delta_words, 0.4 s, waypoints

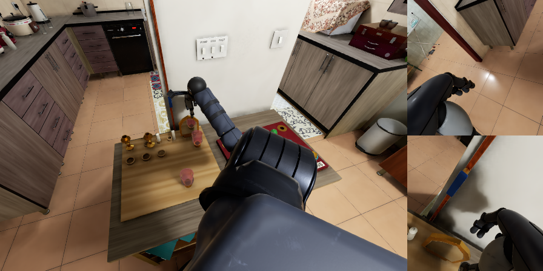R -66 525 657, 1 100 0, -27 1 96, 51, tips 15 14 124, 24 80 125, 6 80 126, -10 40 66, -22 40 59. L -469 429 -211, 0 100 0, 96 0 -29, 96, tips 15 12 123, 21 -106 124, 4 -106 125, -13 -107 122, -28 -104 102. Base. Head -61 47. Camera 726, 0 73 68, 100 0 0

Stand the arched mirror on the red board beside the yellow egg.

R left 16 down 12 away 3 ccw 1t499499500i500500500m500500500r500500499l500500499 L right 0 B500500500
